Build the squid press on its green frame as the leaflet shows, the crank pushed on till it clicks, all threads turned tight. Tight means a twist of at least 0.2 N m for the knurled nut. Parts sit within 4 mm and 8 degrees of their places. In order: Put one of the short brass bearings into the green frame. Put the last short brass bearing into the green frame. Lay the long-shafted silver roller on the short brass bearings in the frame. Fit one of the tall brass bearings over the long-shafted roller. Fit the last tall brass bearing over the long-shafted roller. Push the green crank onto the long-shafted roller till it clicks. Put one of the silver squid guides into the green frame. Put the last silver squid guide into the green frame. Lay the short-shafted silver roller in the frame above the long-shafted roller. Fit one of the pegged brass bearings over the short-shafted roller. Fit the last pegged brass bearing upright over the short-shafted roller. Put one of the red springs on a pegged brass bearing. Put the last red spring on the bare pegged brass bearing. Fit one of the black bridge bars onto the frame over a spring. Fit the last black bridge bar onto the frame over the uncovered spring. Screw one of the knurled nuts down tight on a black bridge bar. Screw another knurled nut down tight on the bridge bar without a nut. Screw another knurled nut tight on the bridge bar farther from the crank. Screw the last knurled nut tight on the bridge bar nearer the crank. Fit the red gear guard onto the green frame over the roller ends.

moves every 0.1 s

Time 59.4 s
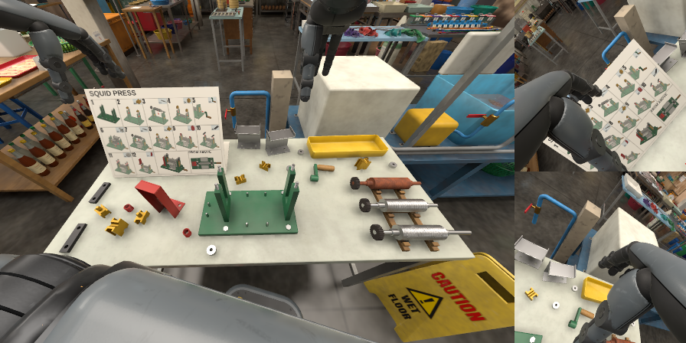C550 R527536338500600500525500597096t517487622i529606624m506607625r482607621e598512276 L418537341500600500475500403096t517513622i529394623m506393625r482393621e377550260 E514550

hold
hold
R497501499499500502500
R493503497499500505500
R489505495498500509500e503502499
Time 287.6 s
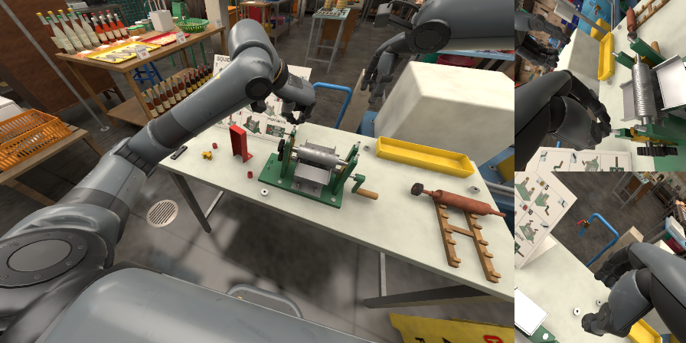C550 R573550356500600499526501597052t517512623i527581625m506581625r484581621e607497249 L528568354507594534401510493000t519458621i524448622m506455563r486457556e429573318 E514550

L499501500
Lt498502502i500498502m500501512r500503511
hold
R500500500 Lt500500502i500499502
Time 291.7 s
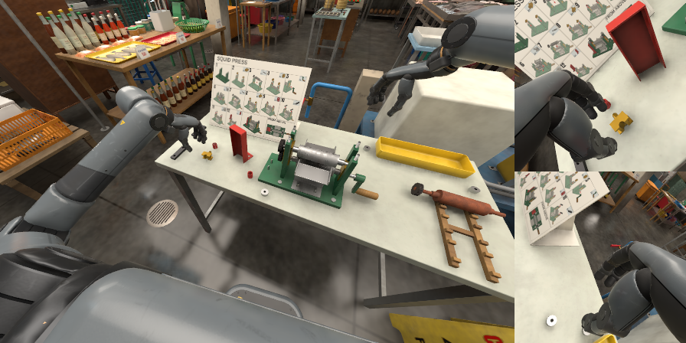C550 R597567370500600500465500594052t517512623i527581625m506581625r484581621e614515259 L445603369500600500445500416040t517482624i526425625m506426624r485426621e391586276 E514550

Lt500523500i502477500m500529469r502529477
Lt500525498i502478499m500524460r502531458
Lt500519497m500512466r501519456
Li501491498m500503485r500505471
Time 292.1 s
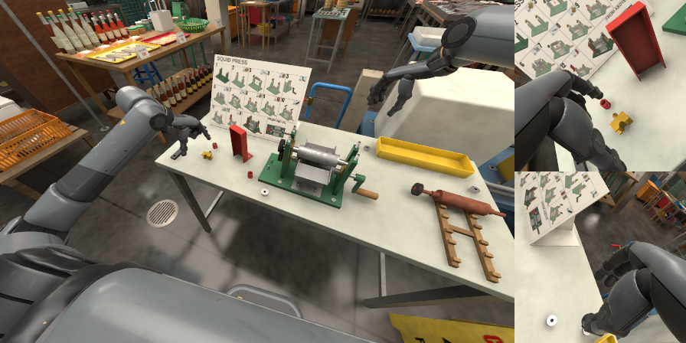C550 R597567370500600500465500594052t517512623i527581625m506581625r484581621e614515259 L445603369500600500445500416067t517510623i529398625m506456579r487460574e391586276 E514550

Lm500501494r500500489
Lm500500497r500500496
hold
hold
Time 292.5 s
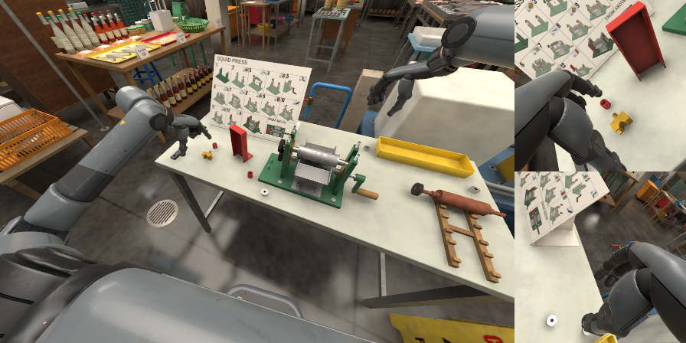C550 R597567370500600500465500594052t517512623i527581625m506581625r484581621e614515259 L445603369500600500445500416070t517512622i529395624m506456576r487460567e391586276 E514550

L500501501499503499500t500491501i499504501
L501502502498507498500t500485501i499509501
L502503504497511498500t500484501i499511501
L503503506496514498500t500487500i499512500
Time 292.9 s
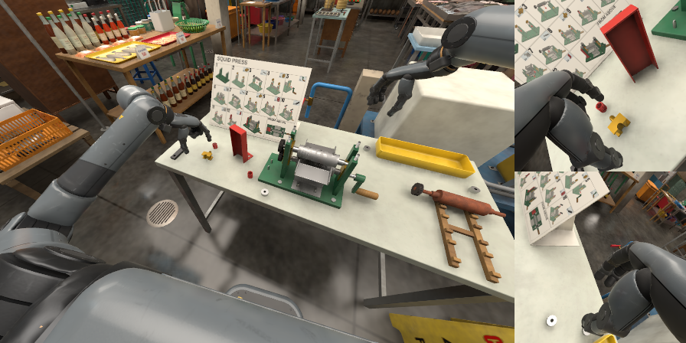C550 R597567370500600500465500594052t517512623i527581625m506581625r484581621e614515259 L446604370502600496436498424049t517497623i528406625m506456575r487460567e392585278 E514550

L503504507496516497500t500488500i499512500
L503504507496517497500t500493500i499511500
L503504506495517497500t500496500i500501500
L503504507495517497500t501491500i500505500m500500498r500500499
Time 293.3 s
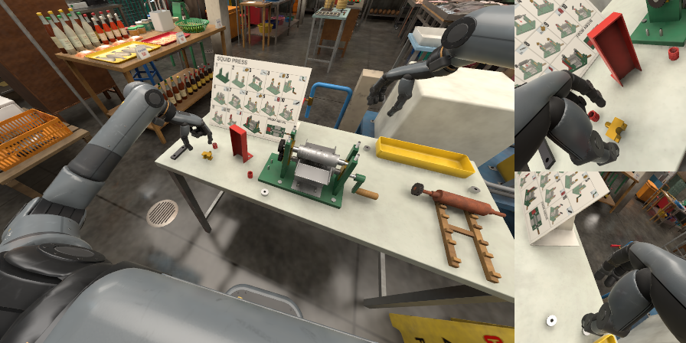C550 R597567370500600500465500594052t517512623i527581625m506581625r484581621e614515259 L447605372504599490420497440035t517488623i527416625m506456575r487460567e395584285 E514550

L504504507495517498500t500498500m500500499r500499500
L504504507494517499500r500500501
L504504507494517499500t500499500i500503500r500500501
L504504507495517499500t500491499i499509499m500500498r500500498
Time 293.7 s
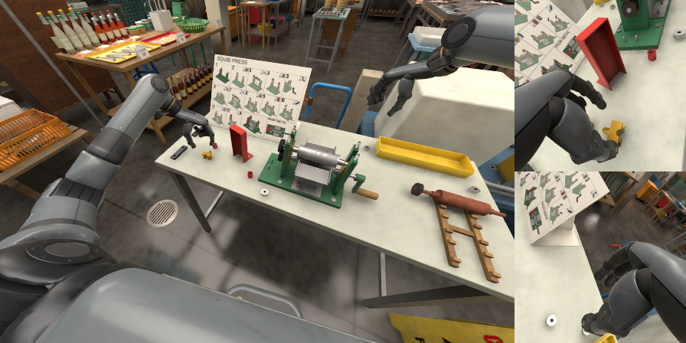C550 R597567370500600500465500594052t517512623i527581625m506581625r484581621e614515259 L449607375503598479406495466029t517484623i526421625m506456574r487460567e402581296 E514550

L504504507495517499500t500501500i500501500m500500501r500500499
L504504507494517500500i500498500m500500501
L505504507494517501500r500500501
L505504507495517501500t500503500
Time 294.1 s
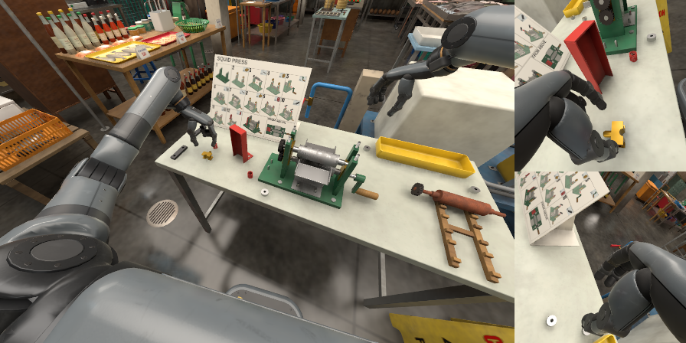C550 R597567370500600500465500594052t517512623i527581625m506581625r484581621e614515259 L451609378496596471401494491030t517486623i526421625m506456575r487460566e411577306 E514550

L505504506495516501500e524483523
L504503505495515501500e522480520
L502502504497512501500e518483516
L502502503498507501500e513489510
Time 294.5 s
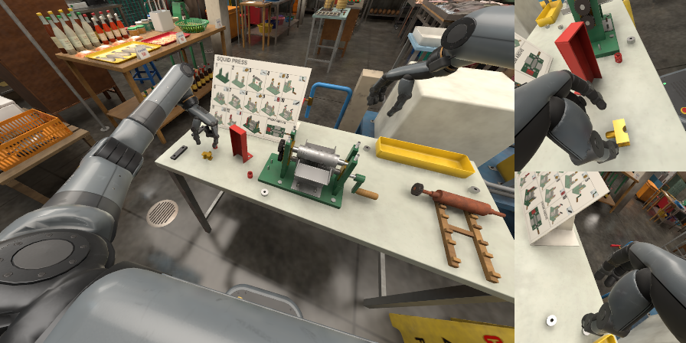C550 R597568370500600500465500594052t517512623i527581625m506581625r484581621e613515259 L452611380489593466401493512031t517486623i526421625m506456575r487460567e421570315 E514550

L501500501499503501500
L500500500
hold
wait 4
L499500500
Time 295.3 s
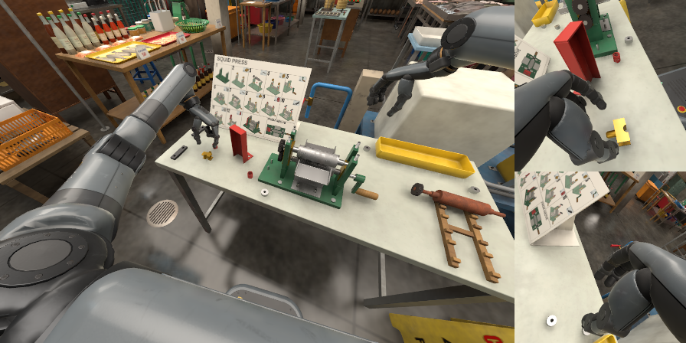C550 R597568370500600500465500594052t517512623i527581625m506581625r484581621e614515259 L452611380488593466401492513031t517486623i526421625m506456575r487460567e423569316 E514550

hold
hold
hold
L499506494500501500500e491501496
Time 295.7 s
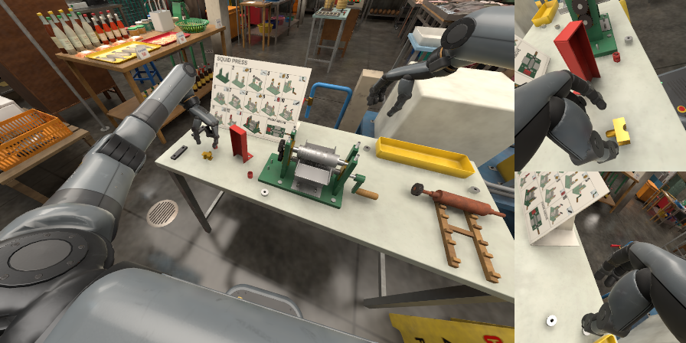C550 R597568370500600500465500594052t517512623i527581625m506581625r484581621e614515259 L452611380488593466401492513031t517486623i526421625m506456575r487460567e423569316 E514550

L498513489e485503492
L496519489e487507491
L497522492e493509493
L499521495
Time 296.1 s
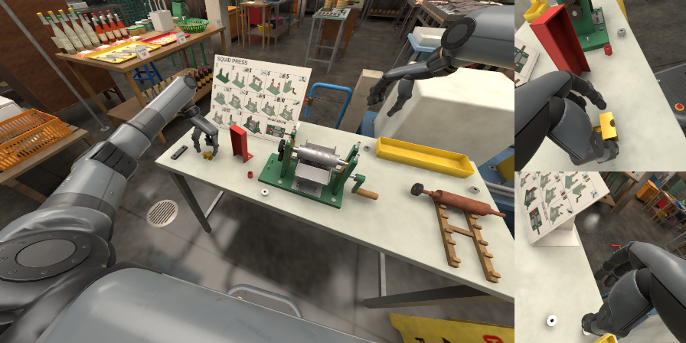C550 R597568370500600500465500594052t517512623i527581625m506581625r484581621e614515259 L451619376488593466401492514031t517486623i526421625m506456575r487460567e418571313 E514550

L500514498
L500507500
L500502500
hold
Lt500496500i500503500
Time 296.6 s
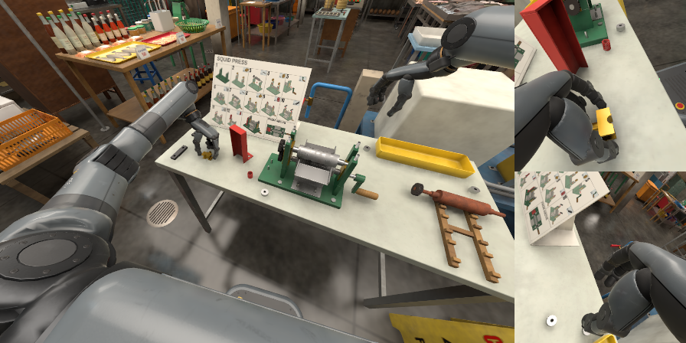C550 R597568370500600500465500594052t517512623i527581625m506581625r484581621e614515259 L451622376488593466401492514031t517486623i526421625m506456575r487460567e418573313 E514550

Lt500491500i499508500
Lt500488500i499512500
Lt500489500i499512500
Lt500491500i500505500
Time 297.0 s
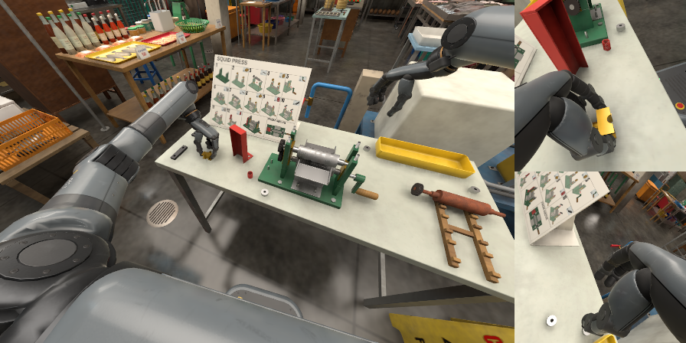C550 R597568370500600500465500594052t517512623i527581625m506581625r484581621e614515259 L451622376488593466401492514016t517477624i525431625m506456575r487460567e418573313 E514550

Lt500500499i500503499
Lt501494498i499510497m500500498r500500498
Lt502488497i499516495m500500497r500500497
Lt502485496i499515495m500500497
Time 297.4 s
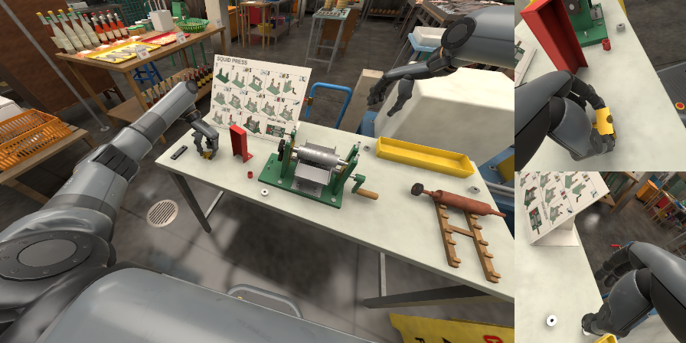C550 R597568370500600500465500594052t517512623i527581625m506581625r484581621e614515259 L451622376488593466401492514014t516476623i525434624m506456573r487460565e418573313 E514550

Lt502483496i499514496m500500497r500500497
Lm500500497r500500497
Li499514496m500500497r500500497
Lt504486497m500500497r500500497
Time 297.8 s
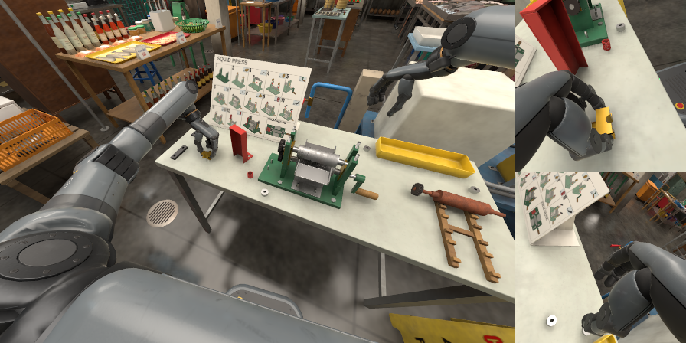C550 R597568370500600500465500594052t517512623i527581625m506581625r484581621e614515259 L451622376488593466401492514012t515474623i525435624m506456569r487460561e418573313 E514550

L500498500
L500492499501501499500m500500497r500499497
L499487498503501499500
L498488496509500497500m500500497
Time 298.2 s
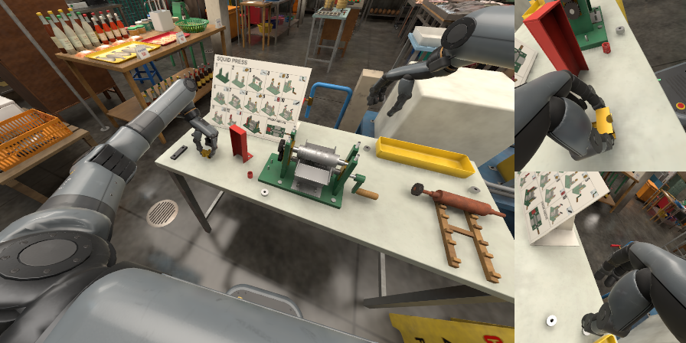C550 R597568370500600500465500594052t517512623i527581625m506581625r484581621e613515259 L451619375488594468401493515012t516474623i525435624m506456566r487459558e416572312 E514550

L498492495513500495500m500499498r500499499
L497494494516501494500
L498495493517501493500
L498495493517501493500
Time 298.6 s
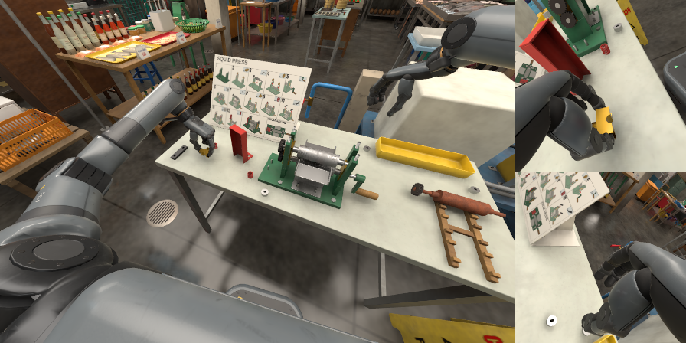C550 R597568370500600500465500594052t517512623i527581625m506581625r484581621e614515259 L450617374496599490401497515013t516474623i525435624m506455564r487458557e404575302 E514550

L497495493517501493500
L497495493517500493500
L497496493517500493500e478500471
L497497494517501493500e481500472
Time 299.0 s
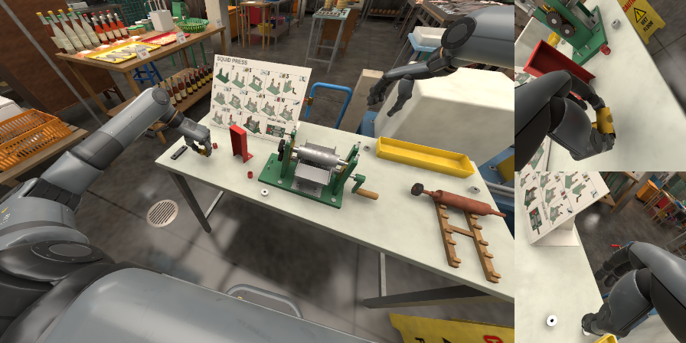C550 R597568370500600500465500594052t517512623i527581625m506581625r484581621e614515259 L449615372506599516401503515013t516474623i525435624m506455564r487458557e394575289 E514550

L498498494517501493500
L498499493517501493500
L497500493517501493500
L497501493516501493500
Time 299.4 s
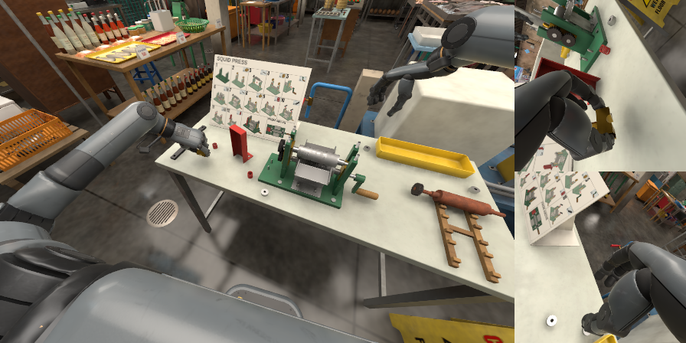C550 R597568370500600500465500594052t517512623i527581625m506581625r484581621e614515259 L449614370516590541402509519013t516474623i525435624m506455564r487458557e388578276 E514550

L497502494516501493500
L498503494517501493500
L498504494517500493500
L497504494517500493500
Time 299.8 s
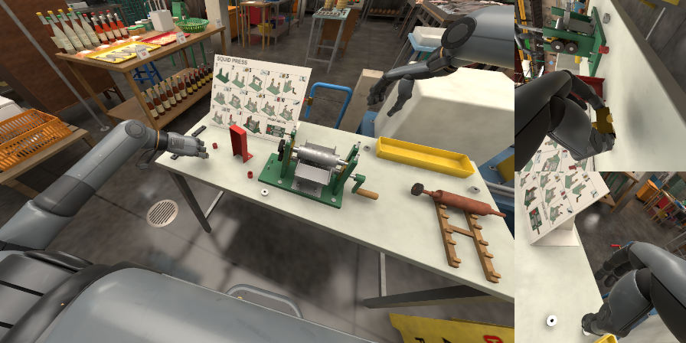C550 R597568370500600500465500594052t517512623i527581625m506581625r484581621e614515259 L448615369525575561404514523013t517475623i525435624m506455564r487458557e387586263 E514550

L497505494517501493500
L497505495517501493500
L498506495517501493500e513522477
L498506495516501493500
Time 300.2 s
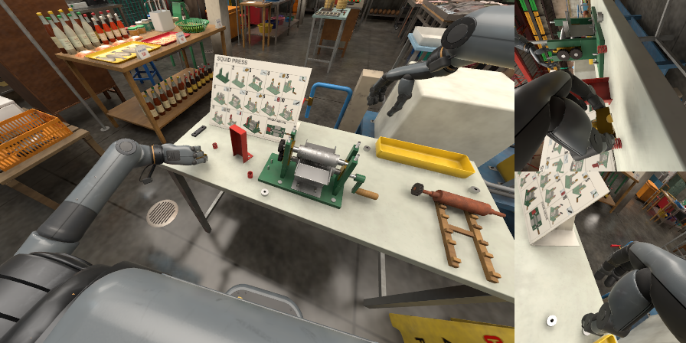C550 R597568370500600500465500594052t517512623i527581625m506581625r484581621e614515259 L447617367533554577406517528013t517475623i525435624m506455564r487458557e392596252 E514550

L497505495515500494500
L498504497512500495500
L499503498508500497500
L500501499
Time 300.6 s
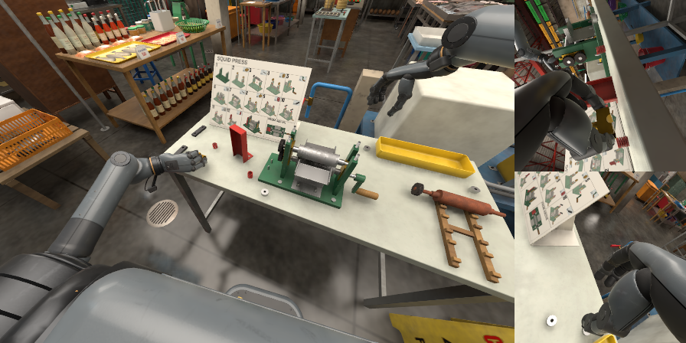C550 R597567370500600500465500594052t517512623i527581625m506581625r484581621e614515259 L446618366536537586407519531013t517475623i525435624m506455564r487458557e398603246 E514550

hold
hold
L500506500501501498500
L501512500503502496500
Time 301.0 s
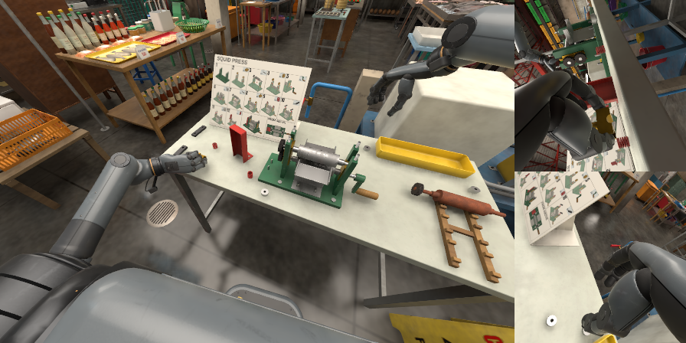C550 R597567370500600500465500594052t517512623i527581625m506581625r484581621e614515259 L446619366537536586407520532013t517475623i525435624m506455564r487458557e399604246 E514550

L501512500
L500508500
L500504500
hold
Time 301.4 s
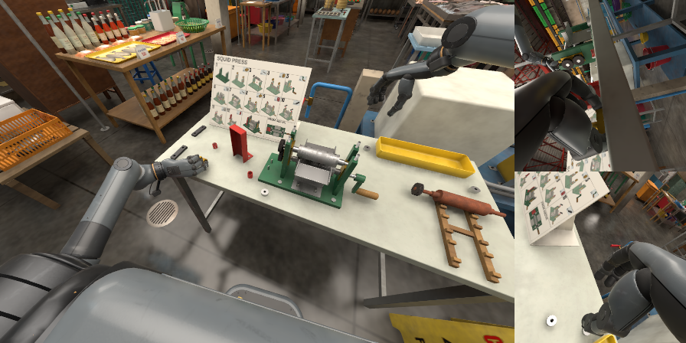C550 R597567370500600500465500594052t517512623i527581625m506581625r484581621e614515259 L446623366539533586408521534013t517475623i525435624m506455564r487458557e402606246 E514550

hold
hold
L500500500t501492498i499507498
Lt499500500i500501500
Lt500501500i500499500
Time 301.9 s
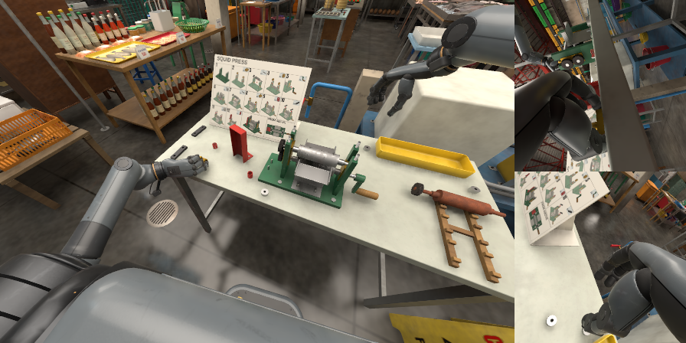C550 R597567370500600500465500594052t517512623i527581625m506581625r484581621e614515259 L446623366539533586408521534015t516476623i525434624m506455564r487458557e402606246 E514550

Lt500501500i500498500
Lt501501500i500498500
Lt501502500i500498500
Lt501509500i501490500m500501504r500501504
Lt500510500i501488500m500501507r500502506
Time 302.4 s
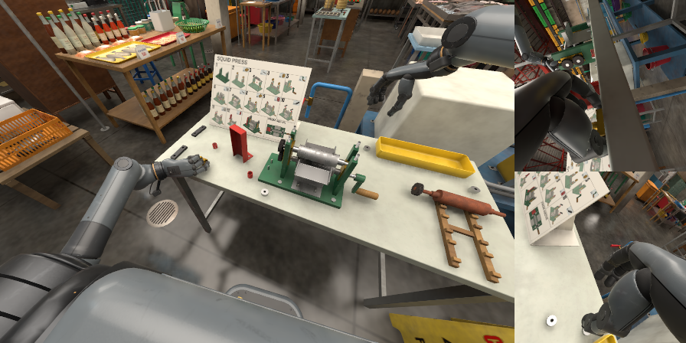C550 R597567370500600500465500594052t517512623i527581625m506581625r484581621e614515259 L446623366539533586408521534024t517482623i526426625m506456566r487459559e402606246 E514550

Lm500501507r500502506
Lm500500506r500501505
Lt500503501m500500504r500500504
Lm500500503
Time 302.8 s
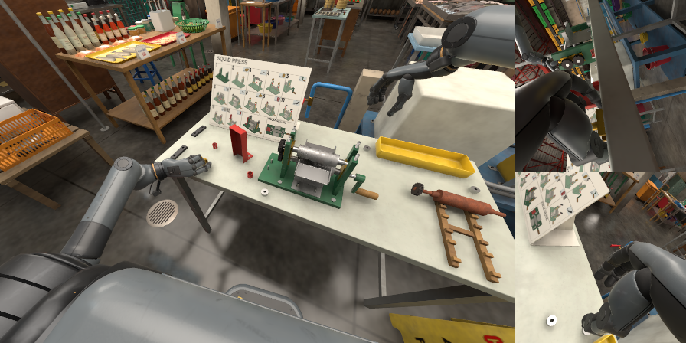C550 R597567370500600500465500594052t517512623i527581625m506581625r484581621e614515259 L446623366539533586408521534033t516487623i527420624m506456573r487460565e402606246 E514550

hold
Lt501501500
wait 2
L497496492
L493492485t502500500
L491484480t501499500e492491480
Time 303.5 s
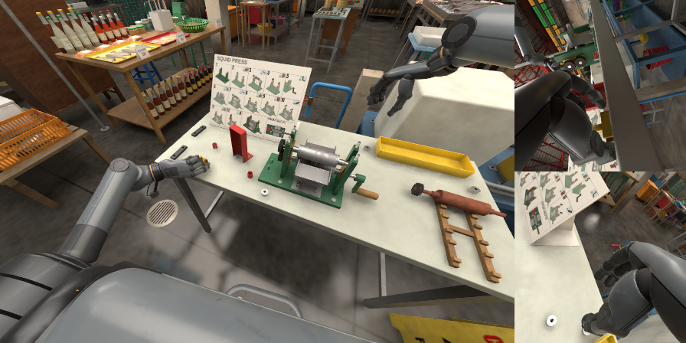C550 R597568370500600500465500594052t517512623i527581625m506581625r484581621e613515259 L445622363539533586408521533034t517489624i527420624m506456575r487460566e401606243 E514550

L491476480t500499500
L494476487
L498481495
L500489500
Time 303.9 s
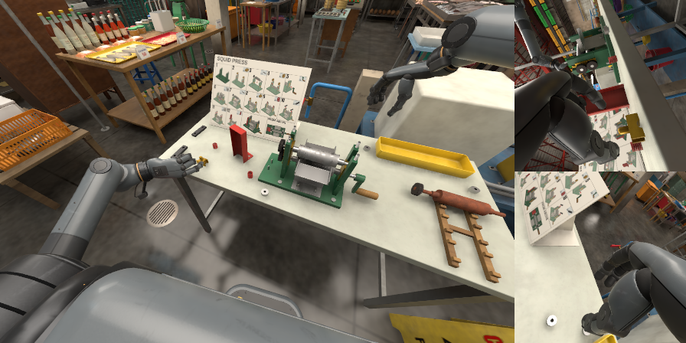C550 R597567371500600500465500594052t517512623i527581625m506581625r484581621e614515260 L442612357539533586408521533033t517488624i527420624m506456575r487460566e398602238 E514550

hold
hold
hold
Lt500501500i500499501m500500501
Lt499506501i501492502m500499512r500501505
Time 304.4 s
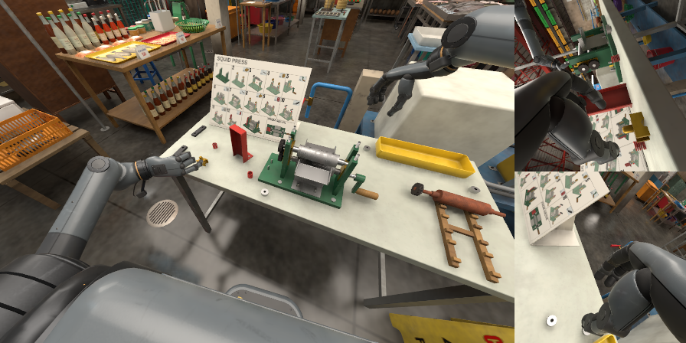C550 R597567370500600500465500594052t517512623i527581625m506581625r484581621e614515259 L442611357539533586408521534033t517488624i527419625m506456575r487460566e398602238 E514550

Lt499515500i501487501m500490531r500499524
Lt500521499i502480499m500462545r499473549
Lt501518497i502482497m500440535r495439547
Lm500456517r495440527
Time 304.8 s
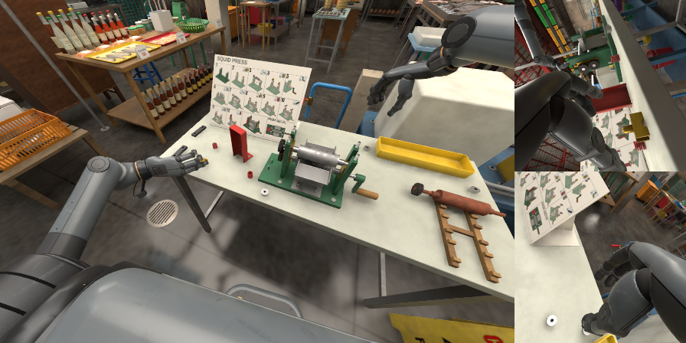C550 R597567370500600500465500594052t517512623i527581625m506581625r484581621e614515259 L442611357539533586408521534083t517509623i529397625m506422623r486435617e398602238 E514550

Lt500504499m500475501r497465505
Lm500489499r499486498
Lr499492499
hold
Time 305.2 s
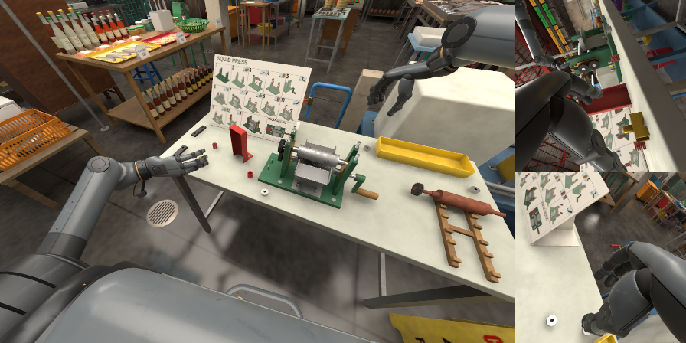C550 R597567370500600500465500594052t517512623i527581625m506581625r484581621e614515259 L442611357539533586408521534096t517513622i529396624m506394624r482396621e398602238 E514550

L500499500499499501500t500495501i500504500m500508500r501507500
L501499501497497501500t500489501i499510500m500512500r501512500
L502498501494493502500t500485501i499510500m500512500r501511500
L503497502491490503500t500486501i499507499m500512500r501511500
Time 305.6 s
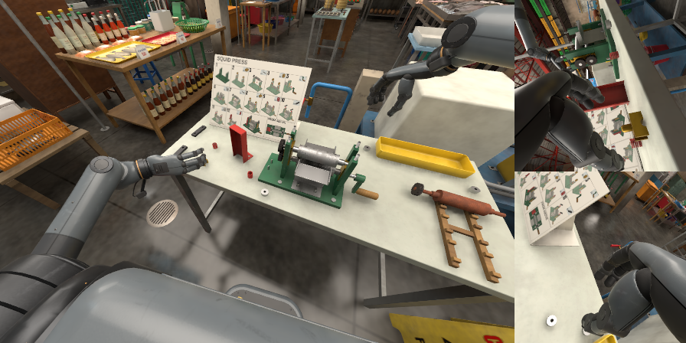C550 R597567370500600500465500594052t517512623i527581625m506581625r484581621e614515259 L443611358532539586406521525076t517500623i528408625m506406624r483406621e396600237 E514550

L503496502490488504500t500486500i499508499m500512500r501511500
L504496502489487504500t500488500i499510500m500512500r501511500e479472499
L504496502489487503500t500489500i499511500m500512500r501511500e478469503
L504496503488487502500t500496500m500503500r501507500
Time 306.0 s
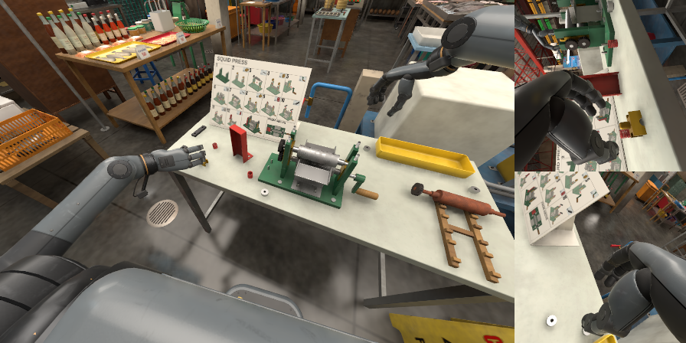C550 R597567370500600500465500594052t517512623i527581625m506581625r484581621e614515259 L443610359513555583402518504049t517485624i527419625m506421625r484420621e388589237 E514550

L504496503488487501500t500495500i500503500m500501500r500505500
L505495503488487500500t500501500i500502500m500502500
L504495503488486500500t500497500i500505500m500505500r500503500
L503496504488486500500t500495500m500502500
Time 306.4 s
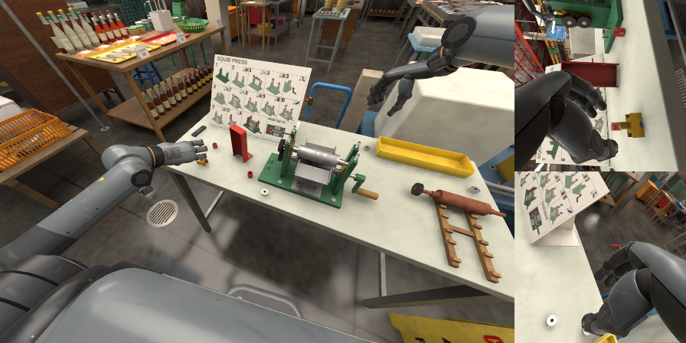C550 R597567370500600500465500594052t517512623i527581625m506581625r484581621e614515259 L445608360497569572403516481043t517483624i526424625m506424625r485424621e385584242 E514550

L503496504488486499500t501485498i499509499m500503499
L503496504488487498500t499500500i500501500m500501500
L503496505488487498500t499503500
L502496505488486497500
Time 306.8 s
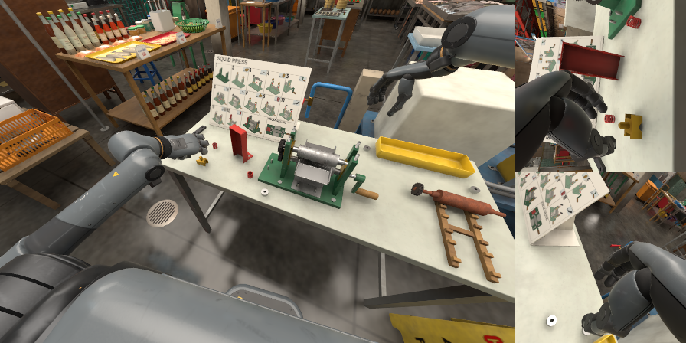C550 R597567370500600500465500594052t517512623i527581625m506581625r484581621e614515259 L446607361486581557409513460037t517480623i526426625m506425624r485425621e387589249 E514550

L502496504489486497500t500502500
L502497504489487496500
L503497504488487496500
L502496505489487495500
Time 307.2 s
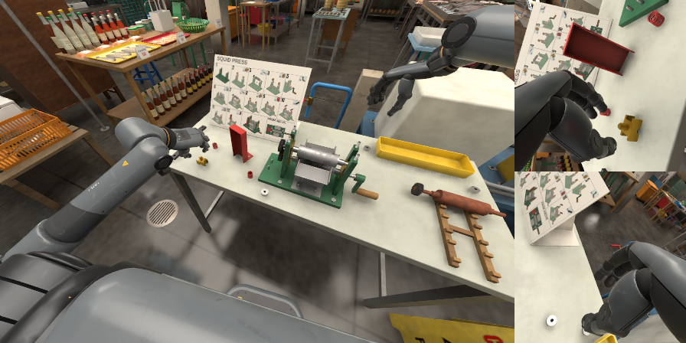C550 R597567370500600500465500594052t517512623i527581625m506581625r484581621e614515259 L446606363481590539420509440039t517481623i526426625m506425624r485425621e389591258 E514550

L502496505489487495500
L502497504489487494500
L502497504490487493500
L501497504490487493500
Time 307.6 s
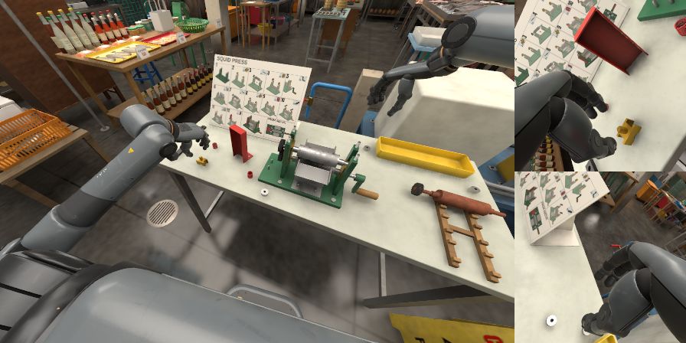C550 R597567370500600500465500594052t517512623i527581625m506581625r484581621e614515259 L447605364484596521435506425039t517481623i526426625m506425624r485425621e391591266 E514550

L501497504491487493500
L501497505491486492500
L501497504492487492500
L501497504492488492500
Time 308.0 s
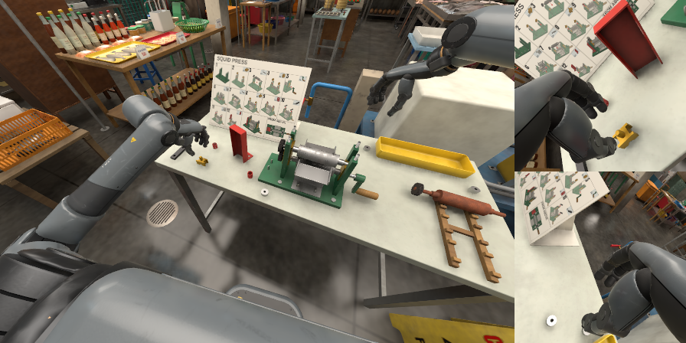C550 R597567370500600500465500594052t517512623i527581625m506581625r484581621e613515259 L448604365493600506451502413039t517481623i526426625m506425624r485425621e394592272 E514550

L501497503494490493500
L500498502496493495500
L500499501498496497500
hold
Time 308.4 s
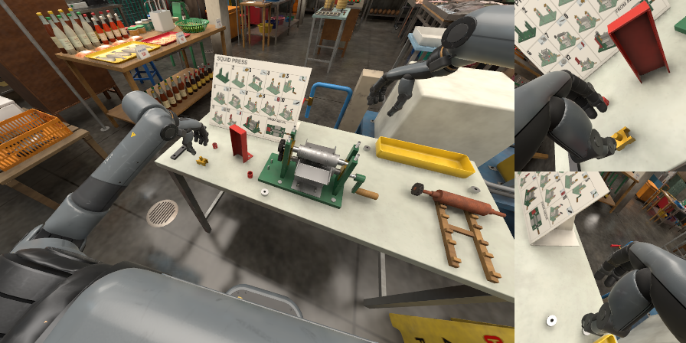C550 R597567370500600500465500594052t517512623i527581625m506581625r484581621e614515259 L448603366500600500460500409039t517481623i526426625m506425624r485425621e395593274 E514550

hold
L500507500500499500500
L500515500500498500500
L500524500500498500500
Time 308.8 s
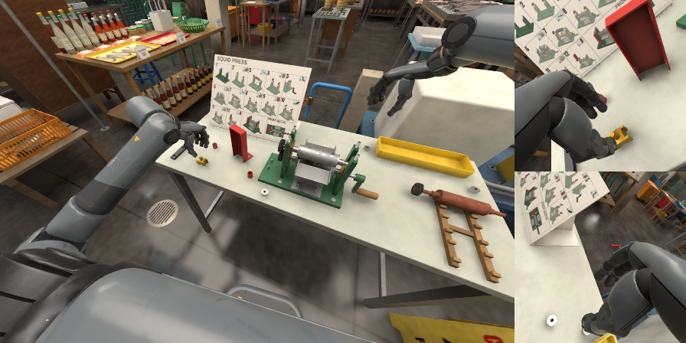C550 R597567370500600500465500594052t517512623i527581625m506581625r484581621e614515259 L448607366500600500461500408039t517481623i526426625m506425624r485425621e396594273 E514550

L499529500
L499528500500499500500
L500523500
L500517500
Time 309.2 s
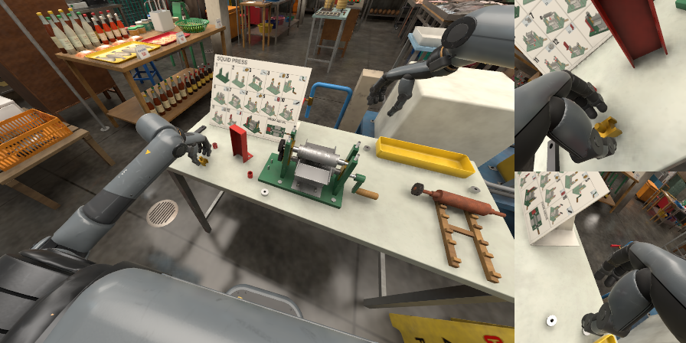C550 R597567370500600500465500594052t517512623i527581625m506581625r484581621e614515259 L448619366500600500463500407039t517481623i526426625m506425624r485425621e397597269 E514550

L500512500
L500506500
hold
hold
Lt500498500i500504500m500503500r500504500
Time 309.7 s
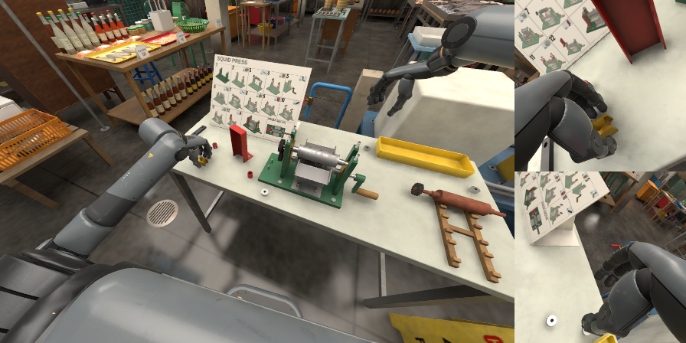C550 R597567370500600500465500594052t517512623i527581625m506581625r484581621e614515259 L448621366500600500463500407039t517481623i526426625m506425624r485425621e397598268 E514550

Lt500492500i499509500m500508500r501509500
Lt500489500m500512500r501511500
Lt500491500i499506500m500505500r501506500
Lt500497500i500504500m500505500r500504499
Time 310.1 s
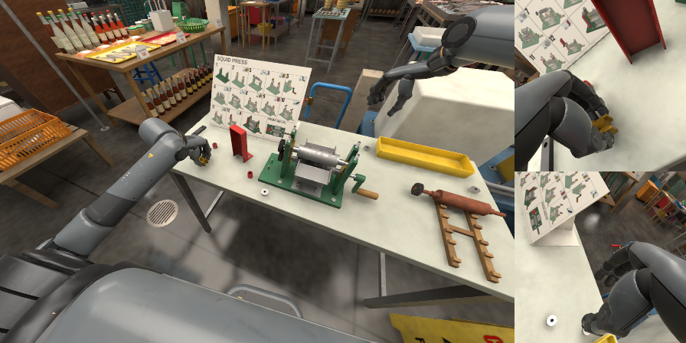C550 R597567370500600500465500594052t517512623i527581625m506581625r484581621e614515259 L448621366500600500463500407021t517472624i525434625m506434625r486435621e397598268 E514550

Li500504499m500502499r500505499
Lt501490497i499508497m500504498
Lt502480493i499511496m500506497
Lt503477492i499511496
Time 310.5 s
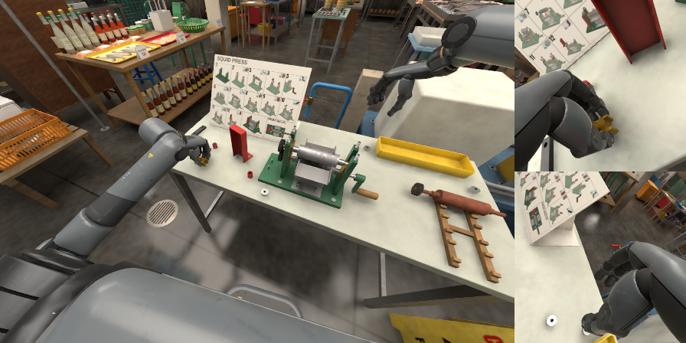C550 R597567370500600500465500594052t517512623i527581625m506581625r484581621e614515259 L448621366500600500463500407019t517472623i525437624m506436624r486438621e397598268 E514550

Li499513496m500507498r500503499
Lt502479493
hold
hold
L500490500t502481494i499512496m500506498
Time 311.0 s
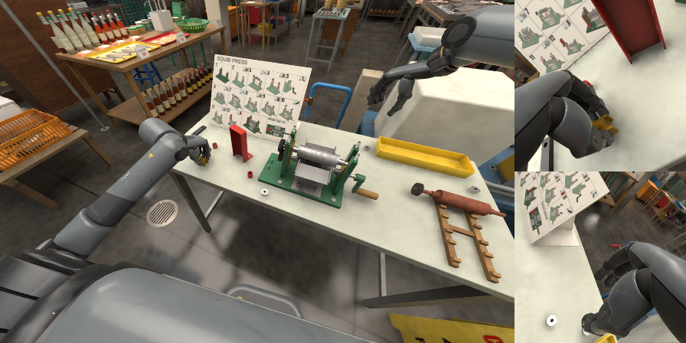C550 R597567370500600500465500594052t517512623i527581625m506581625r484581621e614515259 L448621366500600500463500407018t517471623i525436625m506436624r486439621e397598268 E514550

L501478500t501486496i499509498m500505499r500502499
L502464500t501489497i499508498m500504499
L506456498500501500500t501491498i500507498m500503499r500501500
L515456496500505501500t501493499i500505499
